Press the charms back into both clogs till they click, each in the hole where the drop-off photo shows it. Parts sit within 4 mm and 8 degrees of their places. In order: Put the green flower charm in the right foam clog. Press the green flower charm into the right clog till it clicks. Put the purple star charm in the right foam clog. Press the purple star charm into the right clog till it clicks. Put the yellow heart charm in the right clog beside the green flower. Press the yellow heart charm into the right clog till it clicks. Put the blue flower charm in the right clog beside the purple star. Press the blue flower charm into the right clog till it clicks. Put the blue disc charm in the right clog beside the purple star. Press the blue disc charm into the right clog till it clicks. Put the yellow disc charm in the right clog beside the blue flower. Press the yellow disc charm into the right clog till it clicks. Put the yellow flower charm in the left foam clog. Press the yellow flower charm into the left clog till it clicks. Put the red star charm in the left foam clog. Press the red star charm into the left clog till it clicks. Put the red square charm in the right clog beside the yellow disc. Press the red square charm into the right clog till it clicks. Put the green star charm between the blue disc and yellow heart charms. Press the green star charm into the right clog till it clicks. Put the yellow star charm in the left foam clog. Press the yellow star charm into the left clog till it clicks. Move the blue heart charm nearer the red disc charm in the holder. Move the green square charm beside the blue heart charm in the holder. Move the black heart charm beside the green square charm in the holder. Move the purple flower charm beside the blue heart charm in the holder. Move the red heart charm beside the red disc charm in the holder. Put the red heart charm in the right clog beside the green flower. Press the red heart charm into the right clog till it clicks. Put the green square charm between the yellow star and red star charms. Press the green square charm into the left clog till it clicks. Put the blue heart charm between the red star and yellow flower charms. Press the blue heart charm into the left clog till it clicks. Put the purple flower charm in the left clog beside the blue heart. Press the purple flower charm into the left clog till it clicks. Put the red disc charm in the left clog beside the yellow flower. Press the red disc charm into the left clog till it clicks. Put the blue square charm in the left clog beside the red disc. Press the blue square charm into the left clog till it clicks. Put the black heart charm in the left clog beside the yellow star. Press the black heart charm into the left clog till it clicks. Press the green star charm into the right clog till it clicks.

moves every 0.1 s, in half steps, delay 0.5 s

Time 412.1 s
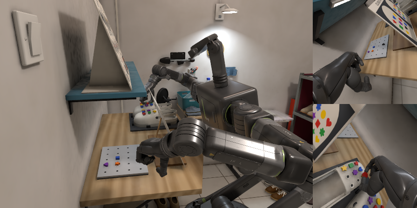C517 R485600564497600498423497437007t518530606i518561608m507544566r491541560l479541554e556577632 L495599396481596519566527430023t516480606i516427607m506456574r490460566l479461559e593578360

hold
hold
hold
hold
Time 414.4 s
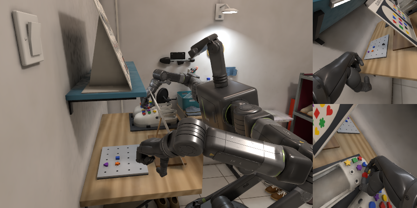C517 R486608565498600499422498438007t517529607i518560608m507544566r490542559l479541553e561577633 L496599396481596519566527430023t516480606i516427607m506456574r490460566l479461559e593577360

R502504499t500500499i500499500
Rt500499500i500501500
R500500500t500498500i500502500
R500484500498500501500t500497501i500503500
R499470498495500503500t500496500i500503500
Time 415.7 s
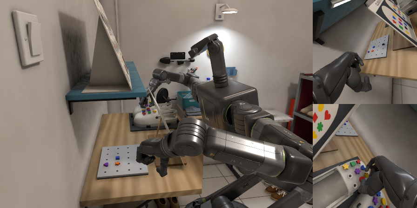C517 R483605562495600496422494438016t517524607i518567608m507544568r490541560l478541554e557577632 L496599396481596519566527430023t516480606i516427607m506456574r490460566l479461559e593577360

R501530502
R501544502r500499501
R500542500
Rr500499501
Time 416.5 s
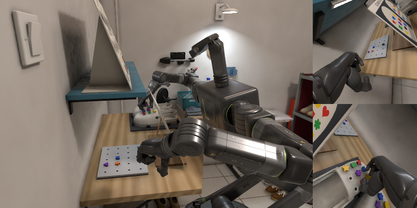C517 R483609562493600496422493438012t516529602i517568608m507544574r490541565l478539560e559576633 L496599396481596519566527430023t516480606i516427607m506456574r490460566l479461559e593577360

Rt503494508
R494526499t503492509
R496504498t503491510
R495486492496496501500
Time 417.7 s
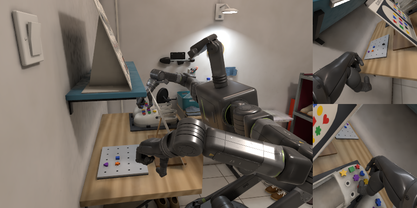C517 R480603556493599492427490432022t519519613i517568608m507544574r490540566l479539560e551576632 L495599396481596519566527430023t516480606i516427607m506456574r490460566l479461559e593578360

R468524418487462502500e412504460
R464524416490462499500
R462526413493462497500
R461526408497462495500
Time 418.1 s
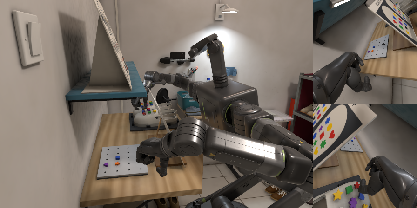C517 R475603541492598482444480420016t517524607i517568608m507544574r490540566l479539560e539577629 L495599396481596519566527430023t516480606i516427607m506456574r490460566l479461559e593577360

R463526400499462496500
R468524392503466498500
R471524387508470502500e410506389
R479522384511476505500e423496386
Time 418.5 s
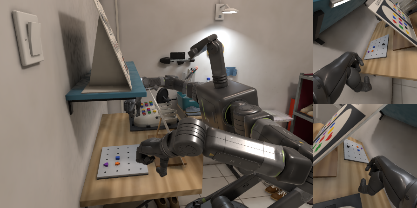C517 R467608522499596472470473409016t517525606i517568608m507544574r490540566l479539560e516579618 L495599396481596519566527430023t516480606i516427607m506456574r490460566l479461559e593578360

R485518383512480507500e435492382
R491518384513484508500e445494383
R494514385512488511500e456490383
R497516394510490512500e468490389
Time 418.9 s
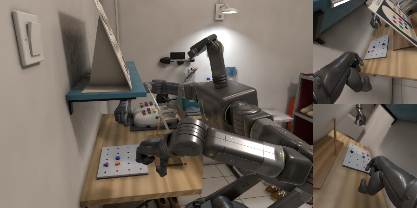C517 R460614501509596473493474404016t517525606i517568608m507544574r490540566l479539560e496582598 L495599396481596519566527430023t516480606i516427607m506456574r490460566l479461559e593578360

R500516405509492511500e479490399
R501520428508494509500
R500522452504496507500
R500518474
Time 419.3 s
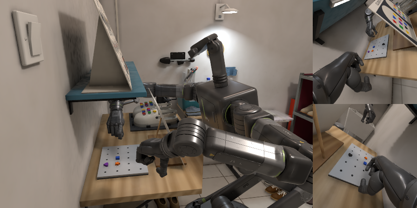C517 R457618478508598483508482402016t517525606i517568608m507544574r490540566l479539560e484581574 L495599395481596519566527430023t516480606i516427607m506456574r490460566l479461559e593578360

hold
hold
hold
hold
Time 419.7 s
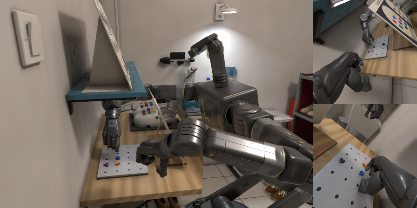C517 R456622460503600490514490401016t517525606i517568608m507544574r490540566l479539560e481579557 L496599395481596519566527430023t516480606i516427607m506456574r490460566l479461559e593577360

hold
hold
R502498503
hold
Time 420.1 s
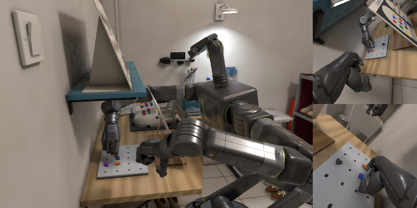C517 R456624457502600490515490402016t517525606i517568608m507544574r490540566l479539560e481580556 L495599396481596519566527430023t516480606i516427607m506456574r490460566l479461559e593577360

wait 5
R501514502501498502500t500503500i501494500
R501528502
R501528502t500503500i501494499
R501516502t500503500i500494500
Rt500503500i500495500
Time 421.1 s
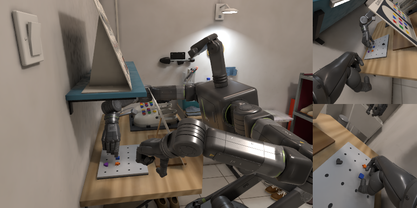C517 R456624458502600490514490402016t517525606i517568608m507544574r490540566l479539560e481580556 L495599395481596519566527430023t516480606i516427607m506456574r490460566l479461559e593577360

Rt500503500i500498500
Rt500504500i500501499
Rt501500500i500498499
Rt501501499i501495498m500500498r500500499l500500499
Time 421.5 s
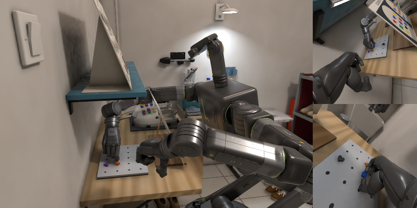C517 R456629458501600491515491402010t517528606i518562608m507544574r490540566l479539560e481583556 L495599395481596519566527430023t516480606i516427607m506456574r490460566l479461559e593577360

Rt500501499m500500497r500500497l501500497
Rm500500497
Rm500500497r500500497
Rm500500497r500500497l500500498
Rm500500497l500501498
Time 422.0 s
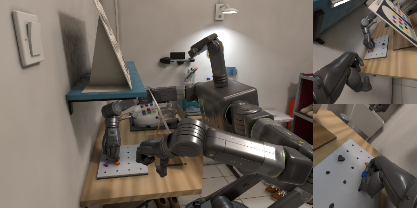C517 R456629458501600491515491402006t517531606i518560608m507544574r490540566l479539560e481583556 L495599396481596519566527430023t516480606i516427607m506456574r490460566l479461559e593577360

R501492502
R501486502m500500498r500501498l500501498
R501486502
hold
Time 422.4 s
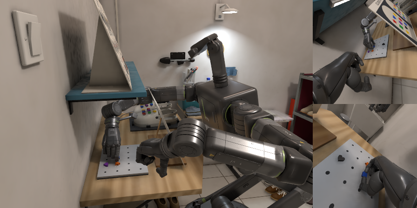C517 R456629457501600491515491402005t518531606i518559608m507544570r490540562l479539556e481583556 L495599395481596519566527430023t516480606i516427607m506456574r490460566l479461559e593577360

hold
hold
R502478513
R503462529497498502500e501480528
R503456560492496503500e507484565
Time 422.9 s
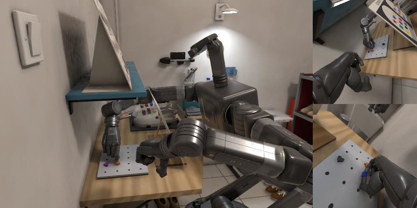C517 R456628457501600491515491402005t518531606i518559608m507544567r490541560l478540554e481582556 L495599395481596519566527430023t516480606i516427607m506456574r490460566l479461559e593577360

R506466589489496505500e515498593
R506476608487498506500e526510612
R511480615486498507500e538514616
R516484619486500507500e548514617
R520480618488502508500e559510615
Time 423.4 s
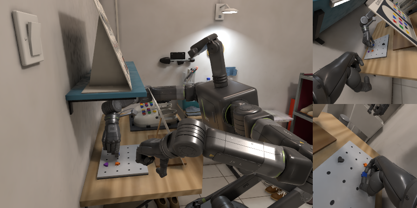C517 R456623461500599490516490402005t518531606i518559608m507544567r490541559l478540554e482580562 L495599395481596519566527430023t516480606i516427607m506456574r490460566l479461559e593577360

R527476614488508508500e566504612
R534474610491512508500e577498607
R544470607494516509500e590490604
R553464602497518509500e599482596
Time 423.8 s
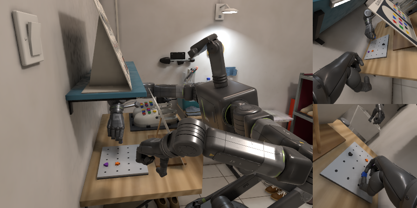C517 R457619482496598480518481403005t518531606i518559608m507544567r490541559l478540554e489582586 L495599396481596519566527430023t516480606i516427607m506456574r490460566l479461559e593577360

R559466597501518509500
R559466597504518507500
R554470596506512501500
R550472601508508497500
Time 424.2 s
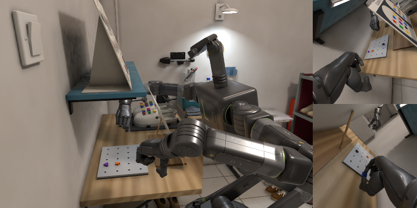C517 R463614504488596474513475404005t518531606i518559608m507544567r490541559l478540554e505581608 L495599395481596519566527430023t516480606i516427607m506456574r490460566l479461559e593577360

R546474603509500492500
R545474605511494488500
R544474603511488483500
R542476600512484482500
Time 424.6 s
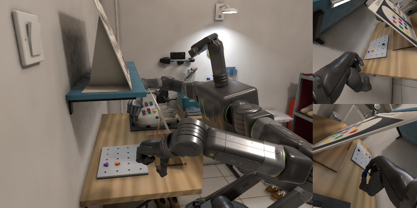C517 R474607524479595476503476403005t518531606i518559608m507544567r490541559l478540554e526578624 L495599396481596519566527430023t516480606i516427607m506456574r490460566l479461559e593577360

R538478587512482482500
R532482575512482482500
R525492556509484485500
R516500539507488488500
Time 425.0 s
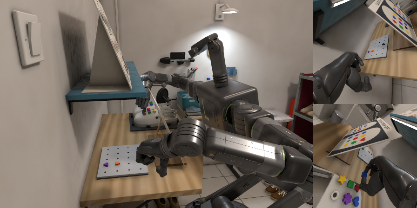C517 R482603542482597481501481402005t518531606i518559608m507544567r490541559l478540554e539576629 L495599396481596519566527430023t516480606i516427607m506456574r490460566l479461559e593577360

R510502522
hold
R503498501502498499500
hold
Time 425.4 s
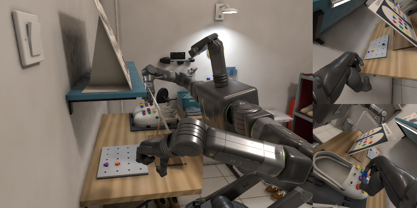C517 R491599562497599489511489401005t518531606i518559608m507544567r490541559l478540554e548575631 L495599396481596519566527430023t516480606i516427607m506456574r490460566l479461559e593577360

hold
hold
hold
hold
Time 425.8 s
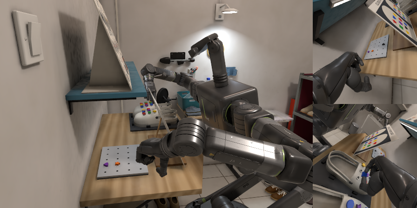C517 R493600566501600490515490402005t518531606i518559608m507544567r490541559l478540554e549575631 L495599396481596519566527430023t516480606i516427607m506456574r490460566l479461559e593577360

hold
hold
R502500499
hold
hold
R500498500
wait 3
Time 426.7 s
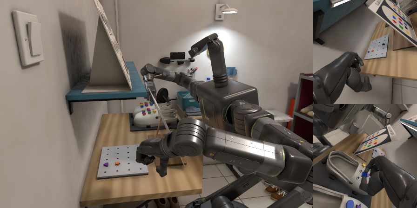C517 R493600566501600491516491402005t518531606i518559608m507544567r490541559l478540554e548575631 L495599396481596519566527430023t516480606i516427607m506456574r490460566l479461559e593577360

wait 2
R502520499500502500500e504506502
R502538499e511506502
R502538499499502498500e511504502
R502524499e507502503
R503516501
R503510501
hold
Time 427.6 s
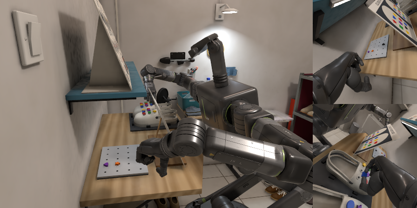C517 R493604565501600491515491401005t518531606i518559608m507544567r490541559l478540554e549576631 L495599396481596519566527430023t516480606i516427607m506456574r490460566l479461559e593578360

R500500500t500502498i500497499r500501500
hold
hold
hold
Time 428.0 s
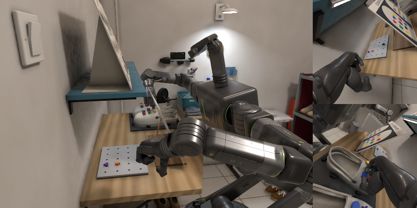C517 R493607565502600491514490401005t518531606i518559608m507544567r490541559l478540554e550576632 L495599396481596519566527430023t516480606i516427607m506456574r490460566l479461559e593577360

R502502499t500501499i500498499
R502504499t499500500i500499500
Rt500499500i500501500
R500500500498500501500t500498500i500502500
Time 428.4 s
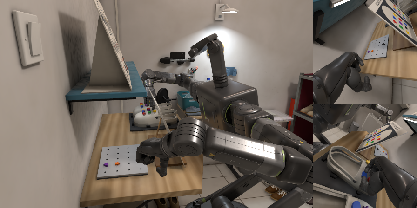C517 R493608565502600491514490401005t518531606i518559608m507544567r490542559l478540554e550576632 L495599396481596519566527430023t516480606i516427607m506456574r490460566l479461559e593577360

R501484502496500501500t500497500i500503500
R502468499490500499500t500496501i500503500
R508468483487500499500t500495501i499506500m500500503r500500502l500500502
R514482470489500498500t500498500m500500505r500500503l500500503
R513496472m500500506r500500503l500500503
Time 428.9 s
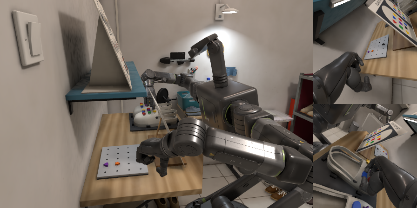C517 R493608565502600491514490401006t517531606i518560608m507544567r490542559l478540554e550576632 L496599396481596519566527430023t516480606i516427607m506456574r490460566l479461559e593577360

R506502487497500499500
R502506499r500500502l500500502
R501508502m500500501
R501510502r500500502
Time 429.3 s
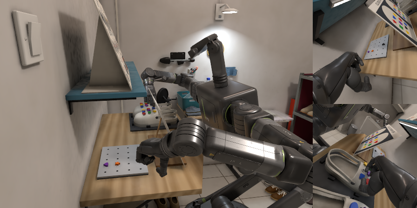C517 R493604564502599485514485402012t518526606i518564608m507544567r490542560l478540554e550576632 L495599396481596519566527430023t516480606i516427607m506456574r490460566l479461559e593577360

R502514499l501500501
R502528499r500499501
R502542499t499500502r500499501l500499501
R502542499l500499501
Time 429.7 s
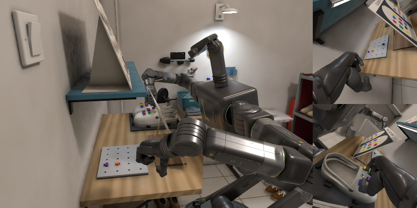C517 R495605560503598482514482403015t518526606i517567608m507544573r490542563l478540558e551576632 L495599396481596519566527430023t516480606i516427607m506456574r490460566l479461559e593578360

Rt500497506r500499501
R500536493t501495507
R500534493495498496500t502494509
Rt502493509
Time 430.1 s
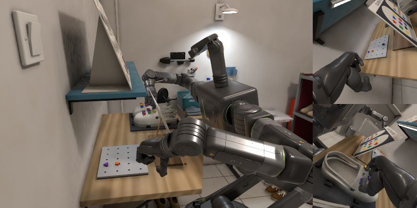C517 R495606561502598482514482403013t517527603i517567608m507543574r490541565l479540559e551576632 L496599396481596519566527430023t516480606i516427607m506456574r490460566l479461559e593577360

Rt501492510
R500524493t501486510i500505500
R500502493t501484510
R496486491493500497500t501484508
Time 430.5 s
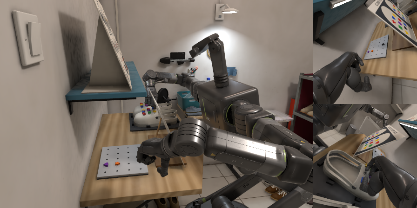C517 R495607562501599484513484402010t516530601i517567608m507543574r490540566l479539560e551576632 L496599396481596519566527430023t516480606i516427607m506456574r490460566l479461559e593577360

R490476485492508498500
R479470471490516499500t499490503
R470472450489526502500t499501498
R463484429489532502500t499507496
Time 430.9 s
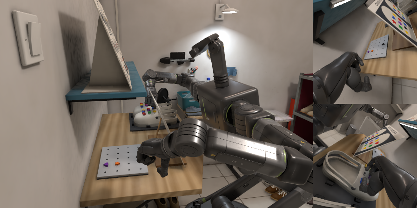C517 R495606561501599484514484402015t517527605i517570608m507543574r490540566l479539560e551576632 L496599395481596519566527430023t516480606i516427607m506456574r490460566l479461559e593578360

R457498413491532504500t499508496
R456512404492524503500
R460526399494514502500t500503499
R465538399496502498500e409508467
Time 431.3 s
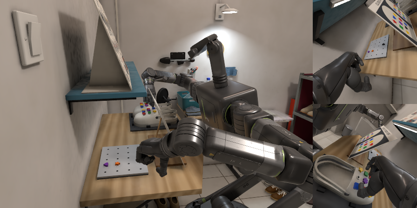C517 R492601556501598480506480402030t517513611i517572608m507544574r490540566l479539560e549576631 L495599396481596519566527430023t516480606i516427607m506456574r490460566l479461559e593578360

R468546397498492497500e397510453
R467546402501482494500e392512442
R466546405503472493500
R467540414502466492500
